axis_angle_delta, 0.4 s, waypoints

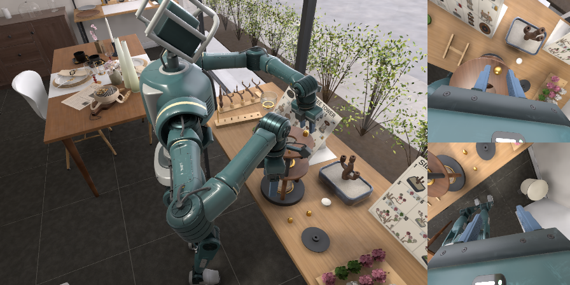R 280 -361 404, 0 0 -100, -7 -100 0, 75. L 511 -63 344, 21 12 -97, 48 -88 0, 36. Base. Camera 97 -899 1053, 4 75 -66, 99 -11 -7

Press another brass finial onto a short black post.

right position: 4.6 3.4 -10.7; rotation: -0.01 -0.01 1.00 13.7; gripper: 3.6
left position: -3.5 6.6 4.4; rotation: -0.53 0.85 -0.02 2.2
base: 0.0 0.0 0.0
